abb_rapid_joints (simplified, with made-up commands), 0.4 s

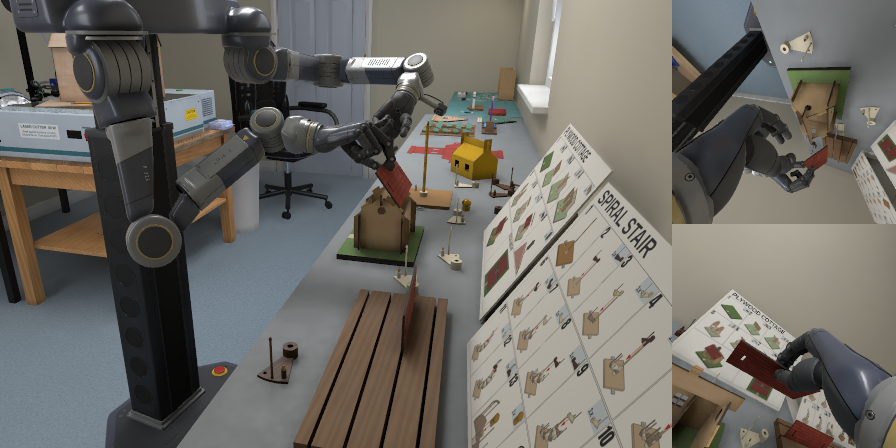R joints 11 18 -62 114 -41 -61 47, 502 25 203, 71 11 -69, 68 13 72, 0, tips 16 42 124, 24 54 125, 9 54 125, -9 40 59, -20 38 54. L joints 73 83 -87 84 134 -87 148, 456 231 216, 38 -90 -21, 66 11 74, 21, tips 15 -29 125, 23 -65 125, 6 -65 125, -10 -40 66, -21 -39 60. Torso joints 560. Base. Camera 817 -878 438, -40 85 -35, 91 42 0
T_ROB_R: MoveAbsJ [11.3,17.6,-61.7,114.5,-41.5,-60.5,46.8], v10, fine, tool0;
T_ROB_R: g_MoveTo 0.0;
T_ROB_R: Set_thumb [15.6,41.6,124.2];
T_ROB_R: Set_index [23.6,53.8,124.6];
T_ROB_R: Set_middle [8.7,53.6,125.1];
T_ROB_R: Set_ring [-9.4,40.2,58.8];
T_ROB_R: Set_little [-20.5,38.3,54.1];
T_ROB_L: MoveAbsJ [72.7,82.9,-87.3,84.4,134.4,-87.4,148.0], v10, fine, tool0;
T_ROB_L: g_MoveTo 21.4;
T_ROB_L: Set_thumb [14.5,-28.7,124.6];
T_ROB_L: Set_index [23.3,-64.9,125.2];
T_ROB_L: Set_middle [6.5,-65.2,125.0];
T_ROB_L: Set_ring [-9.9,-40.4,66.0];
T_ROB_L: Set_little [-21.3,-39.0,59.6];
Set_torso [559.9];
Set_base [0.0,0.0,0.0];

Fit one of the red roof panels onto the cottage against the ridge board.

T_ROB_R: MoveAbsJ [-5.3,23.6,-65.0,104.7,-61.1,-68.7,65.4], v300, fine, tool0;
T_ROB_R: Set_thumb [20.0,76.0,105.7];
T_ROB_R: Set_index [20.1,38.6,117.4];
T_ROB_R: Set_middle [4.3,37.3,115.9];
T_ROB_R: Set_ring [-9.5,40.4,58.4];
T_ROB_R: Set_little [-19.9,38.2,54.3];
T_ROB_L: MoveAbsJ [72.2,82.5,-87.4,85.1,134.2,-85.8,149.2], v30, fine, tool0;
T_ROB_L: Set_thumb [14.6,-28.4,124.6];
T_ROB_L: Set_index [23.3,-65.0,125.1];
T_ROB_L: Set_middle [6.4,-64.9,125.0];
T_ROB_L: Set_ring [-9.9,-40.4,66.1];
T_ROB_L: Set_little [-21.0,-39.0,59.7];
